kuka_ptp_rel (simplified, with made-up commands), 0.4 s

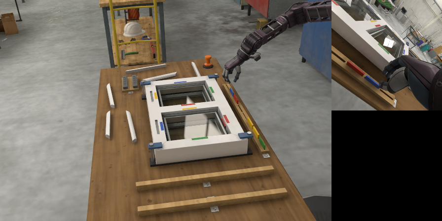R joints 57 62 -81 97 51 -39 34, 519 -257 924, 0 0 -100, 96 27 0, 16, tips 13 25 104, 20 53 105, 5 54 105, -8 34 55, -18 33 49. Torso joints 768. Base. Camera 569 1246 1675, 15 -84 -52, -99 -14 -5

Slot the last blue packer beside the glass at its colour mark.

PTP_REL {A1 -1.99, A2 -1.01, A3 0.03, A4 -1.70, A5 -2.43, A6 1.55, A7 1.27}
GRIP(18.7)
SET_thumb({thumb_x 0.0, thumb_y -4.2, thumb_z 0.5})
SET_index({index_x 0.0, index_y 3.6, index_z 0.5})
SET_middle({middle_x 0.0, middle_y 2.8, middle_z 0.5})
SET_ring({ring_x 0.0, ring_y 0.5, ring_z 1.7})
SET_little({little_x 0.0, little_y 0.0, little_z 1.0})
